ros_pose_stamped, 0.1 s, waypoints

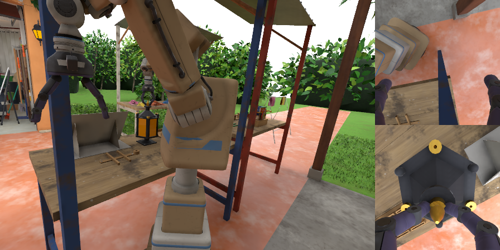R 309 -647 317, 0 -1 -100, 99 17 0, 18, tips 0 -18 145, 0 17 146. L 316 284 406, 0 0 -100, 82 57 0, 126, tips 0 75 146, 0 -74 147. Base. Camera 48 732 515, -4 -97 -24, -100 2 9
right_pose: {position: {x: 0.3090, y: -0.6474, z: 0.3174}, orientation: {x: 0.645, y: 0.764, z: -0.003, w: 0.002}}
right_gripper: {position: 0.0175}
right_thumb: {thumb_x: 0.0000, thumb_y: -0.0176, thumb_z: 0.1448}
right_index: {index_x: 0.0000, index_y: 0.0165, index_z: 0.1456}
left_pose: {position: {x: 0.3159, y: 0.2835, z: 0.4059}, orientation: {x: 0.462, y: 0.887, z: 0.000, w: 0.001}}
left_gripper: {position: 0.1261}
left_thumb: {thumb_x: 0.0000, thumb_y: 0.0750, thumb_z: 0.1462}
left_index: {index_x: 0.0000, index_y: -0.0740, index_z: 0.1466}
base: {forward: 0.0000, left: 0.0000, turn_left: 0.000}

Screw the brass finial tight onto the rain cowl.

right_pose: {position: {x: 0.3087, y: -0.6479, z: 0.3156}, orientation: {x: 0.821, y: 0.571, z: -0.003, w: 0.000}}
right_gripper: {position: 0.0032}
right_thumb: {thumb_x: 0.0000, thumb_y: -0.0073, thumb_z: 0.1406}
right_index: {index_x: 0.0000, index_y: -0.0003, index_z: 0.1385}
left_pose: {position: {x: 0.3156, y: 0.2830, z: 0.4063}, orientation: {x: 0.464, y: 0.886, z: 0.001, w: -0.003}}
left_thumb: {thumb_x: 0.0000, thumb_y: 0.0760, thumb_z: 0.1457}
